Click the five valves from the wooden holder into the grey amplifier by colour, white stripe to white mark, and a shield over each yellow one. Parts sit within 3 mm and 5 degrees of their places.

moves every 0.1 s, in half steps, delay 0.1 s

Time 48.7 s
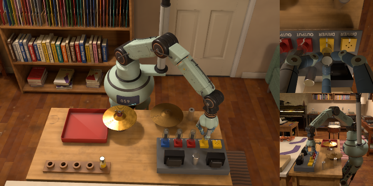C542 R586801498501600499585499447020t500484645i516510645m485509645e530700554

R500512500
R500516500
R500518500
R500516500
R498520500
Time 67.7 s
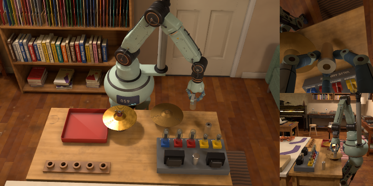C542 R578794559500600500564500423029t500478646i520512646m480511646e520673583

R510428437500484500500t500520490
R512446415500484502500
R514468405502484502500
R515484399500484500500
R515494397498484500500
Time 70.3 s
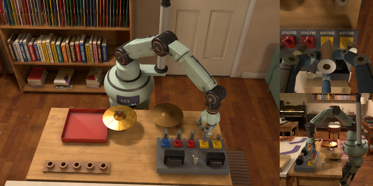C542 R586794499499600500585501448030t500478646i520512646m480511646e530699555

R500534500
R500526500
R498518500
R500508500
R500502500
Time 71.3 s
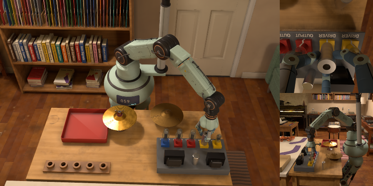C542 R586801499499600500585501448029t500479646i520511646m480511646e531701554

R500422500t500520490
R502400500
R510392500
R525402498
R556456496502500502500
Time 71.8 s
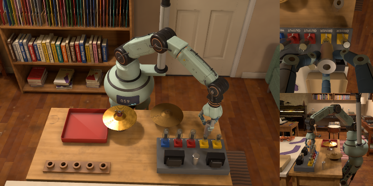C542 R589776499500600500585500448029t500479646i520511646m480511646e529695558

R578512494
R572538495
R549534497
R524518500
hold
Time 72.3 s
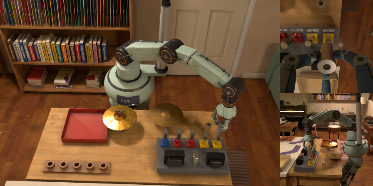C542 R603781498498600501585502448029t500479646i520511646m480511646e540710555

hold
hold
R502506500
R502514502498500498500
R502524502
R500532502
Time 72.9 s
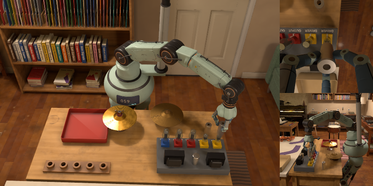C542 R604783498499600500585500448029t500479646i520511646m480511646e540710555

R500544500
R500550500
R500552500
R500550500
R500542500
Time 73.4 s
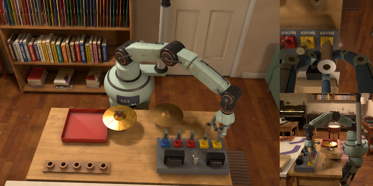C542 R604794498499600500585500448029t500479646i520511646m480511646e541713554

R500534500
R500524500i476486486m525486486
R500516500
R500508500
hold
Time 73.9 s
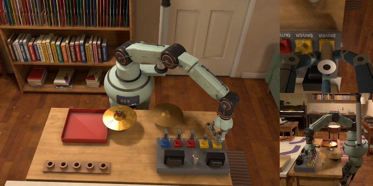C542 R604802498500600500585500448029t500479646i520511646m480511646e541716553

hold
Rt500510496i487493494m513492494
R500502500t500500501i499500500m501500500
Rt500498500i502501500m498501500
R500500500t500496500i503501500m497502500
R500496500t500496499i503502500m497502500
R500488500
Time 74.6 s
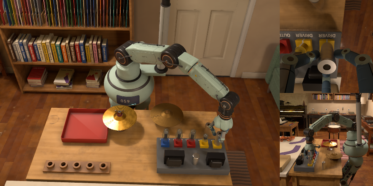C542 R604802498500600500585500448036t500475646i523513646m478513646e541715553

R500474500t500497500i501501500m498501500
R500462500i501500500m498501500
R500462500t500498500i501500500
R500470500
R500482498t500499500
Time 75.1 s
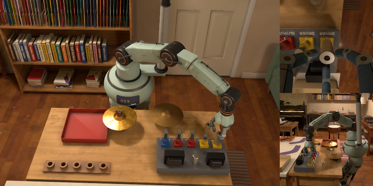C542 R604795498500600500585500448042t500471646i525514646m475514646e540713554

hold
hold
hold
Rt500504500i496498500m505497500
Rt500510500i491495500m510494500
Rt500510500i491495500m510494500
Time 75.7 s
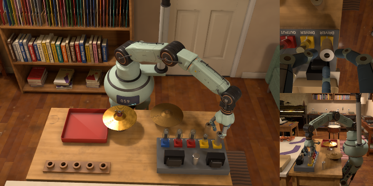C542 R604793498500600500585500448034t500475646i522513646m479512647e540712554

Rt500511501i490495501m509495500
Rt500506498i491495496m509495496
Rt500503500i497498500m503498500
Rt500508497i490494495m510494495
Rt500518491i479488486m521488486
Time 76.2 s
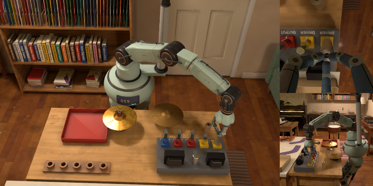C542 R604793498500600500585500448012t500485646i512507645m489506645e540712554

Rt500503499i496498498m504498498
Rt500494503i506504504m493505504
hold
R500504500m495503503
R500510500t500499501
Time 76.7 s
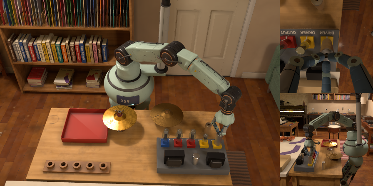C542 R604793498500600500585500448010t500486646i511506646m489506646e540712554

R500512500
R500512500
R500516500
R502520500
R502526500
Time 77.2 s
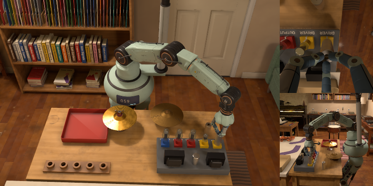C542 R604795498500600499585500448012t500486646i512507646m488507646e541713554

R502530500i501500501
R500534500t500499501
R502538500
R502542500
R502504498t500504499i495497498m505497498
